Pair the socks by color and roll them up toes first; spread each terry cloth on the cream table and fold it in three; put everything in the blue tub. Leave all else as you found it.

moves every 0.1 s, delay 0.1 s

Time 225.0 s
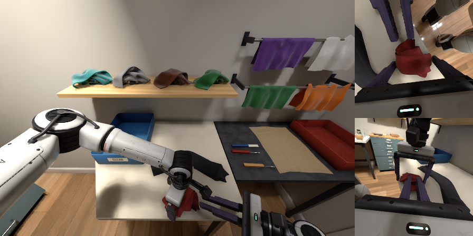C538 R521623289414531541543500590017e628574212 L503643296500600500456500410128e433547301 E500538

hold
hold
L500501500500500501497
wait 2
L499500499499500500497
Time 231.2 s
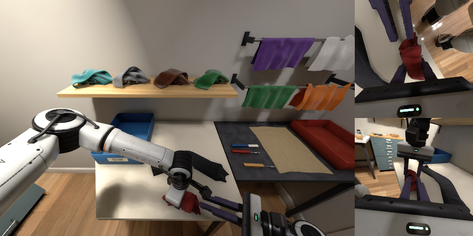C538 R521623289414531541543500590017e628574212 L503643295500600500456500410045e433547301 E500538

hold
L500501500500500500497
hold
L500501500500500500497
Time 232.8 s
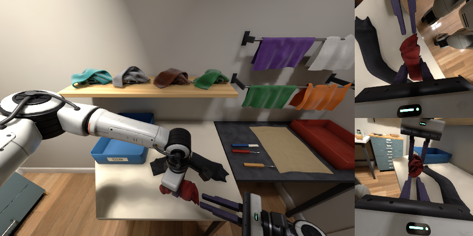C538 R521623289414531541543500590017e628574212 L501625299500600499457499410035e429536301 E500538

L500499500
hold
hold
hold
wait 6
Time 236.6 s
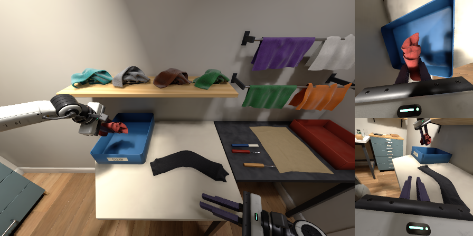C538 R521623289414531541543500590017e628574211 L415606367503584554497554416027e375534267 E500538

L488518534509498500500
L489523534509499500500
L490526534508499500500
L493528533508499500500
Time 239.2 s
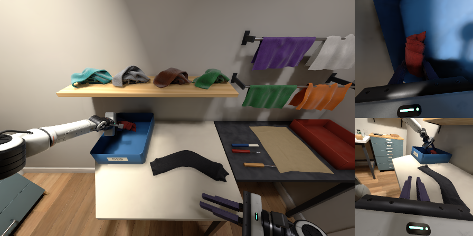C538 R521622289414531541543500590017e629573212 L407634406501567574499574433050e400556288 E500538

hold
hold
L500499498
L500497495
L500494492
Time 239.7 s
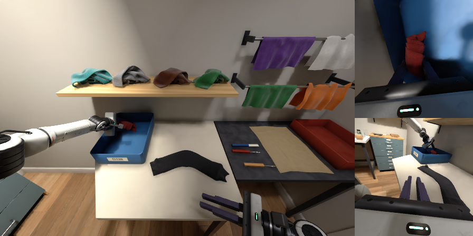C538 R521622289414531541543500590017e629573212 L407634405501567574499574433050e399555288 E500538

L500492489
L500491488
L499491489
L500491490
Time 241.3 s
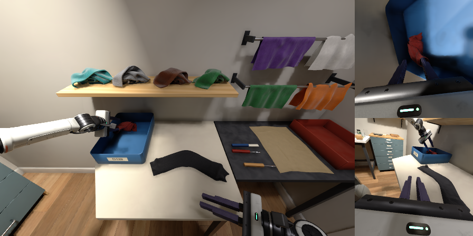C538 R521622289414531541543500590017e629573212 L407622392501567574499574433050e383547277 E500538

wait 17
L499502502
L500505504
L500508505
L500510505
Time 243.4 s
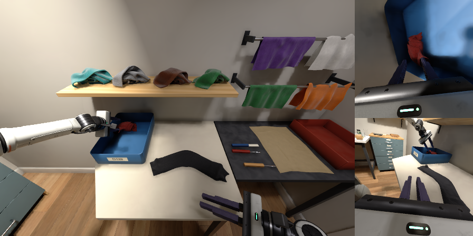C538 R521622289414531541543500590017e629573212 L407623393501567574499574433050e384547278 E500538

L500511504
L500512503
L501513502e506505505
L500513500e504505502
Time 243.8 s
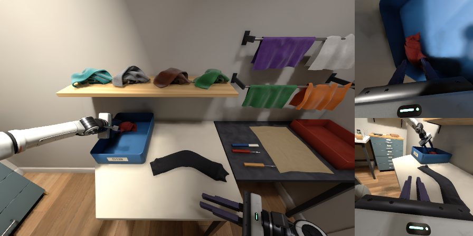C538 R521622289414531541543500590017e629573212 L407628395501567574499574433050e387550280 E500538

L500511499e503506502
L500510497
L500506494
L500503491
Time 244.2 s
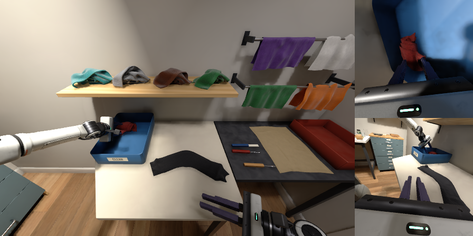C538 R521622289414531541543500590017e628574212 L407633394501567574499574433050e388552280 E500538

L500502488
L500502486
L500500486
L499500487
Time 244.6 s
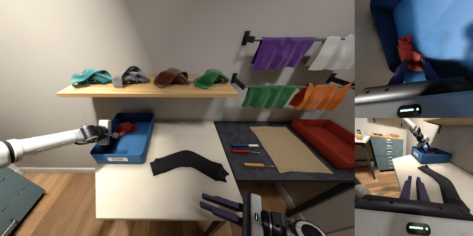C538 R521622289414531541543500590017e628574212 L407634388501567574499574433050e384553276 E500538

L500499488
L501498488
L500498490
L500498494
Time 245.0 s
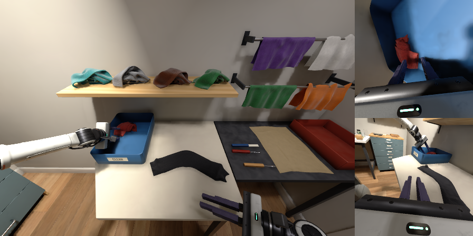C538 R521622289414531541543500590017e628574212 L407633383501567574499574433050e380553272 E500538

L500499497
hold
hold
hold
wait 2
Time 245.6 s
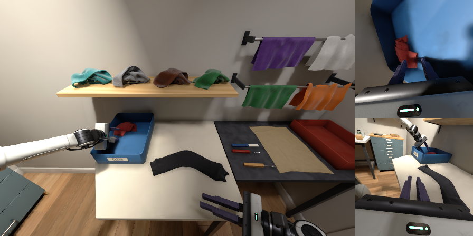C538 R521622289414531541543500590017e628574212 L407633382501567574499574433050e379553271 E500538

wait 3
R502498502 L500491495500500500497
R504495504 L500481490
R506492505 L501471485
R507491507 L503466481500500500497
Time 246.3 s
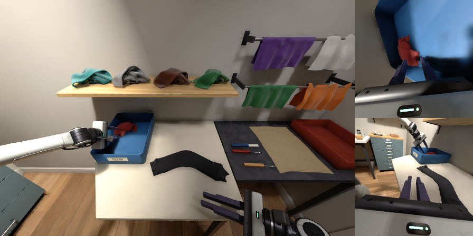C538 R523621290414531541543500590017e629573212 L407627379501567574499574433047e377551268 E500538

R506492506 L504467479498503501500e487480483
R505493505 L507472478494506501497
R504494504 L511475478492509501500
R504495504 L515477478490511502497
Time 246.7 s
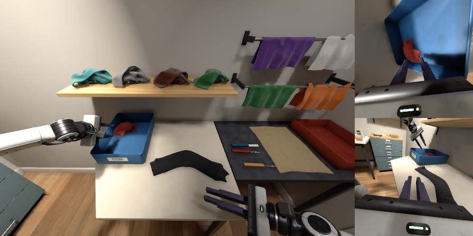C538 R525617293414531541543500590017e631570213 L409613369504571570494571429042e371543261 E500538

R504495504 L518479477489512502500
R504496504 L522481477489512501500
R503496503 L523486479489512502500
R502496503 L524491480489512502500
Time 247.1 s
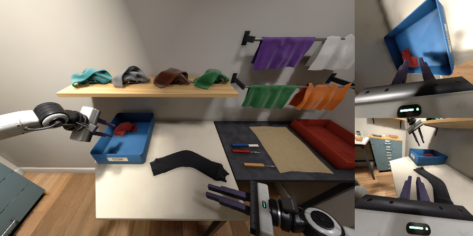C538 R527615294414531541543500590017e631568214 L418604359513581557479559422039e370537258 E500538

R502496503 L524495481490512503500
R503496503 L524499483492512504500
R503497502 L526503483493512504500
R502498502 L528505483493513505500e511492517
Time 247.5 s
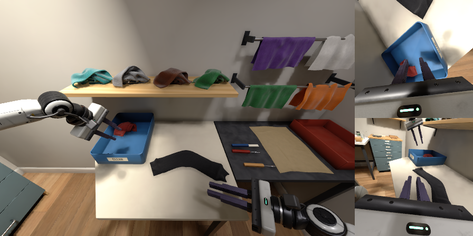C538 R528614295414531541543500590017e632567214 L428603351518589542462546420039e372534261 E500538

R502498502 L530505483493513505500
R502497502 L532505484493513505500
R502497502 L533508484493513505500
R502498502 L533509485493513505500
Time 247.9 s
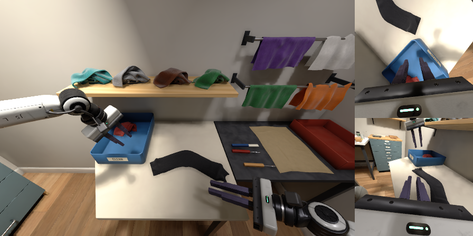C538 R529612296414531541543500590017e632566215 L442605343518594529443534425039e377531269 E500538

R502498502 L533509486493513505500
R502497502 L532510488493513505500
R502497502 L531511489493513505500
R503496503 L529512491494513505500
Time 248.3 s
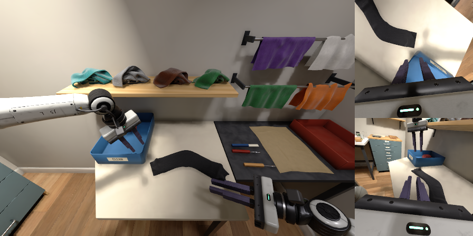C538 R530611297414531541543500590017e633565215 L456609337514598515426521436039e387531280 E500538

R504495504 L527516492495512505500e529502522
R504495504 L526521494495511505500e531503521
R504494505 L525531495496510506500
R506492506e502493503 L523539497497510506500
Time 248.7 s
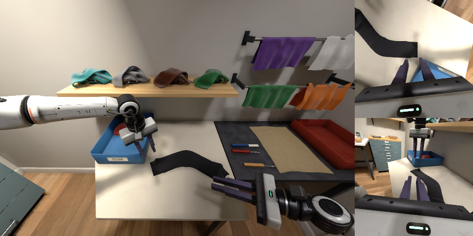C538 R531609299414531541543500590017e633563215 L469618334508600505415509449039e400532290 E500538

R508489508e503491503 L515542498498508504500
R509488509e503491503 L507540499499506503500
R508488508e502493502 L502533500
R508490508e500498500 L500524500500501500500
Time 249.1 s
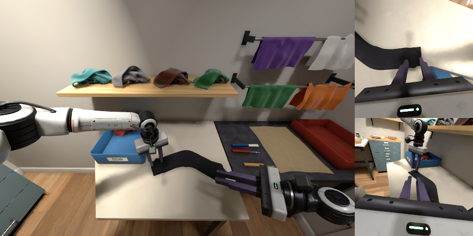C538 R535604302414531541543500590017e635560217 L474636333501600501409502459039e412540296 E500538

R505494505e500500499 L500513500
Re500501499
hold
hold
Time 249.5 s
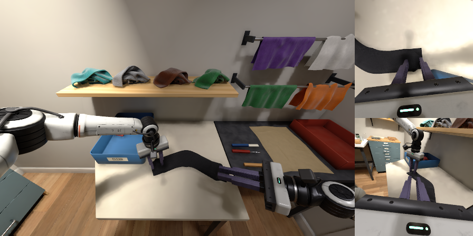C538 R537602304414531541543500590017e635559217 L474640333502600501409502459039e414544297 E500538

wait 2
L500501500
L500503500
L499505500
L499506499
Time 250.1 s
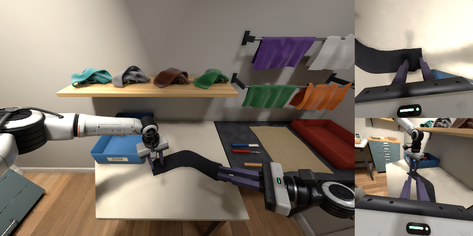C538 R537602304414531541543500590017e635559217 L474641333502600501409502459039e414544297 E500538

L500506499
L500506499
L499506499499501501500
hold
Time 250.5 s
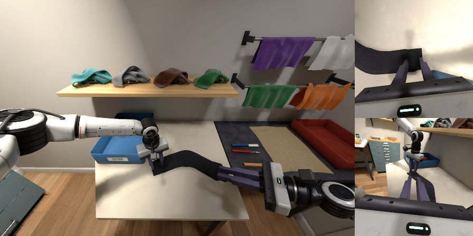C538 R537602304414531541543500590017e635559217 L474642333502600501409502459039e414545297 E500538

hold
hold
L499505499500500500497
hold
hold
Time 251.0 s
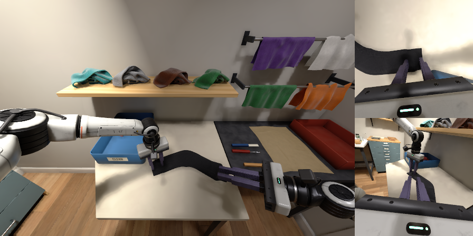C538 R537602304414531541543500590017e635559217 L474642333501600501409501459039e415545297 E500538

L499504499500500500497
hold
L500505499500500500497
hold
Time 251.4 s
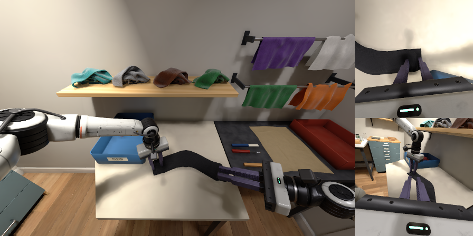C538 R537602304414531541543500590017e635559217 L474642333501600501409501459033e414545297 E500538

L500504499500500500497
hold
L499505499499500500497
hold
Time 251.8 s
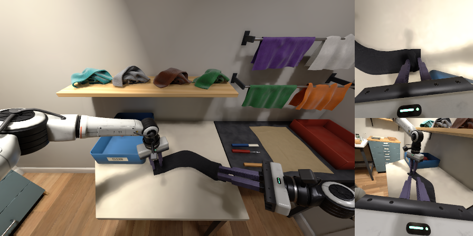C538 R537602304414531541543500590017e635559217 L474642333501600501409501459028e414545297 E500538

L500504499500500500497
hold
L499505499500500500497
hold
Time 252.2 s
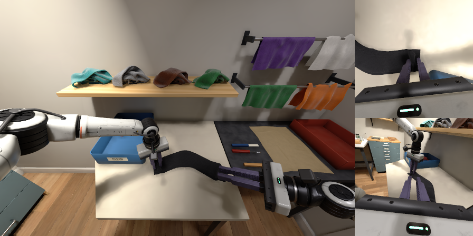C538 R537602304414531541543500590017e635559217 L474642333501600501409501459023e414545297 E500538

L499505499499500500497
hold
L500505499500500500497
hold
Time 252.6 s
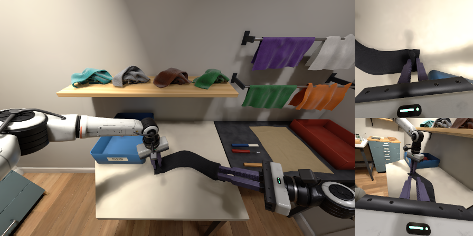C538 R537602304414531541543500590017e635559217 L474642333501600501409502459018e414545297 E500538

L499506499500500500497
hold
L499505499499500500497
hold
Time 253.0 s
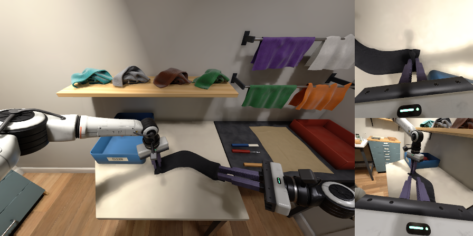C538 R537602304414531541543500590017e635559217 L474642333502600501409502459013e414545297 E500538

hold
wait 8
L499505499500500500496
hold
hold
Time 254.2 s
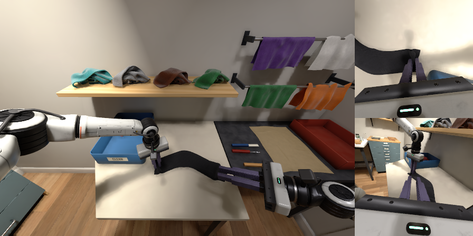C538 R537602304414531541543500590017e635559217 L474642333502600501409502459012e414545297 E500538

L499506499500500501497
hold
L499505499499500500497
L499505499499500500500
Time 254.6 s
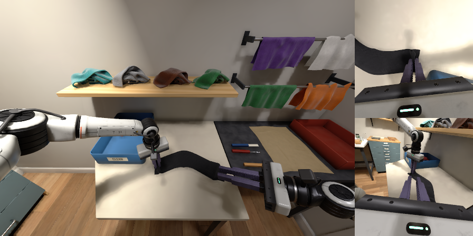C538 R537602304414531541543500590017e635559217 L474642333501600501409502459008e414545297 E500538

hold
hold
hold
L500498499500500499500
L502490499501499497500
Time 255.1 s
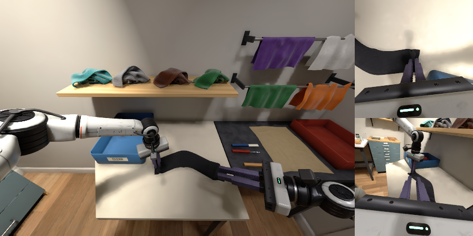C538 R537602304414531541543500590017e635559217 L474642333502600501409502459008e414545297 E500538

L505478500502498495500
L506468501503497494500
L506465501504496493500
L506466501504495493500
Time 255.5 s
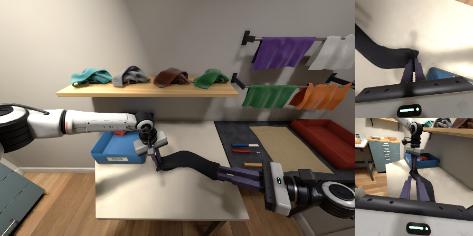C538 R537602304414531541543500590017e635559217 L476631333509599505411511457008e409541295 E500538

L505466501504494493500
L505465501505492492500
L505465501506491491500e483484489
L504466501506491491500
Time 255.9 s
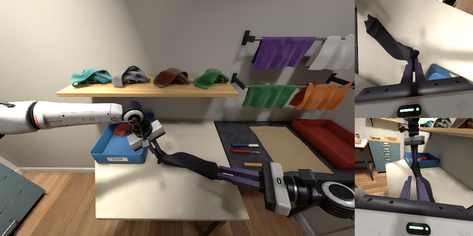C538 R537602304414531541543500590017e635559217 L479616333520597514418524449008e401535291 E500538

L504465501505491492500
L504465501505491492500
L503465501506491492500
L503465502506491492497
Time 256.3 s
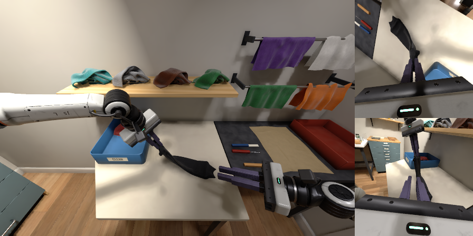C538 R537602304414531541543500590017e635559217 L480600334529592526429539441007e394529286 E500538

L502465503506490493500
L501465503506488495500
L501465503506487496500
L500465503506487497500e502482496
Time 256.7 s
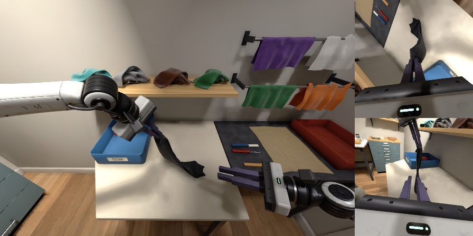C538 R537602304414531541543500590017e635559217 L481585335532586540444551435007e390524281 E500538

L499465503506487497500e503480496
L500465502506487497500
L500465503506487497500
L499466503506487497500
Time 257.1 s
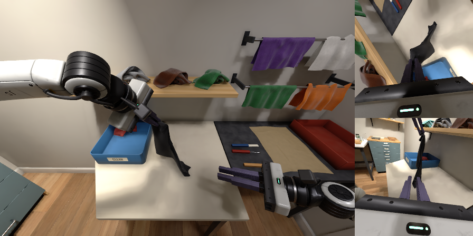C538 R537603304414531541543500590017e635559217 L481569336526580554460560430007e390517280 E500538

L499465503506487496500
L499464502506487496500
L498464502506487497500e511479497
L498465503506487497500e513478496
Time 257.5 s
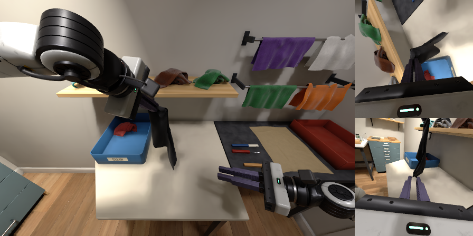C538 R537603304414531541543500590017e635559217 L480553337519573565478568430007e394510279 E500538

L498465502504488498500
L498465501503488499500
L498466502502489500500
L498466502502489500500
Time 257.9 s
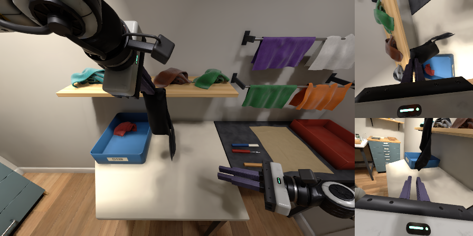C538 R537602304414531541543500590017e635559217 L479537338508569572492572431007e400500278 E500538

L497466502502489500500
L497465502502489500500
L498465503501489500500
L498466503501489500500
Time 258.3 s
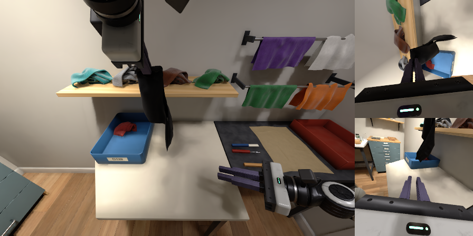C538 R537602304414531541543500590017e635559217 L478522339495567574503574433007e408492276 E500538

L498466503502489500500e521481492
L497465503502490500500
L497465502502490501500
L497467503502489501500e524482489
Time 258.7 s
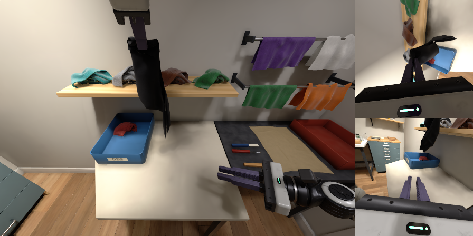C538 R537602304414531541543500590017e635559217 L477507340484566573514575435007e417484274 E500538

L498474503502491500500e520482486
L499481501502494500500e514488490
L499490501e507496496
L499497501
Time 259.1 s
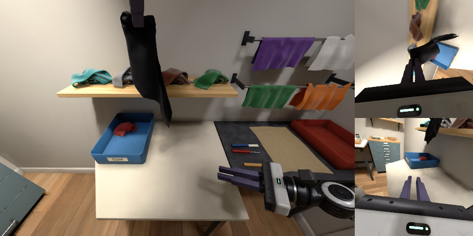C538 R537602304414531541543500590017e635559217 L477496341475565572521576439007e426477269 E500538

hold
hold
hold
hold
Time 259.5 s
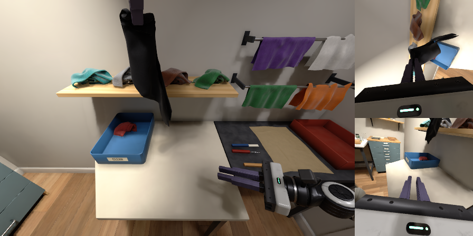C538 R537602304414531541543500590017e635559217 L476496341475564572520577439007e427477269 E500538

hold
hold
hold
R500501500501500500500
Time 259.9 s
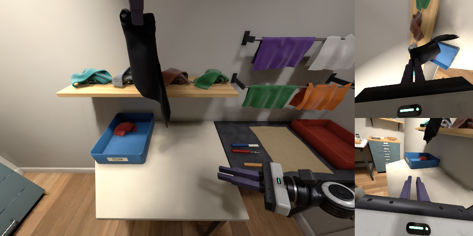C538 R537602304414531541543500590017e635559217 L476496341475564572520577439007e427477269 E500538

R501502500503499498500
R502503501505499496500
R502505502506498495500
R502506502508498494500
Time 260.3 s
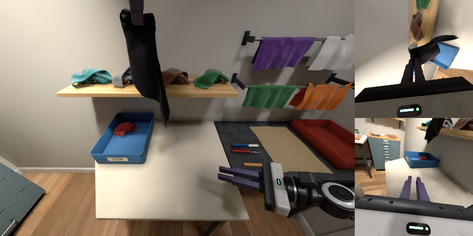C538 R537603304415532542542493591017e635559216 L476496341475564572520577439007e426477269 E500538

R504507503511497492500
R505508504513497490500
R505510504514496489500
R505511505515495488500
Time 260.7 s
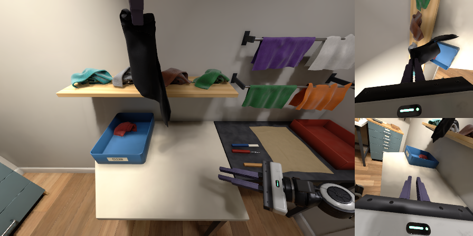C538 R539607306418536544536473589017e634560216 L476496341475564572520576439007e426477269 E500538

R507511506517495486500
R508512506519494484500
R508512507521493483500e497508497
R509513509522493482500e496510496
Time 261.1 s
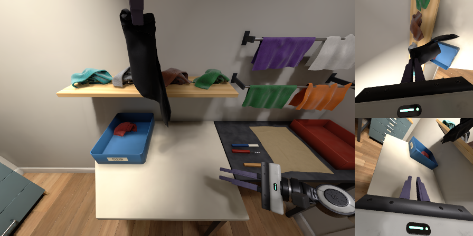C538 R542612308422541547518443580017e634562216 L476496341475564572520577439007e427477269 E500538

R510512510523492480500e497508498
R511512510524491478500e498506499
R511512511525490477500e498505500
R512511513527489476500e498505500
